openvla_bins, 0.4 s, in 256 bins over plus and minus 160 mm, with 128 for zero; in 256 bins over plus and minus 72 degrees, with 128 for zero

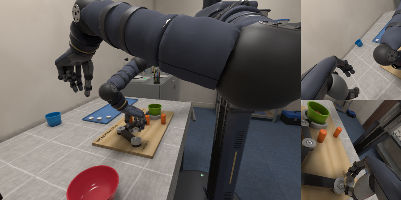R -69 135 690, 2 95 31, 93 -14 35, 22, tips 14 27 124, 23 63 125, 6 64 126, -10 43 56, -22 41 51. L -209 -32 452, -9 91 40, 78 31 -54, 35, tips 15 -21 125, 24 -72 126, 6 -72 126, -10 -40 66, -21 -39 60. Base. Camera 1185, -2 -95 -32

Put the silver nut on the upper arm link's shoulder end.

128 146 134 128 128 128 19 129 128 129 128 128 128 128 128 128 128 128 128 128 128 128 128 128 128 128 128 128 94 128 128 128 128 128 128 128 128 128 128 128 128 128 128 128 128 128 128
